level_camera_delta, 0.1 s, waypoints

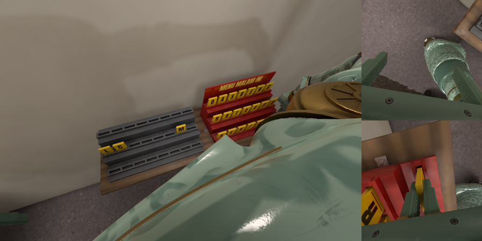R 544 585 431, 0 100 -1, 32 -1 -95, 8. L -428 393 -56, 0 100 0, 79 0 62, 110. Base. Head -38 56. Camera 1462, 0 83 56, 100 0 0

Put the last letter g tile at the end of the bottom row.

R499500500501499501492 L500499500500500500500 B500500500
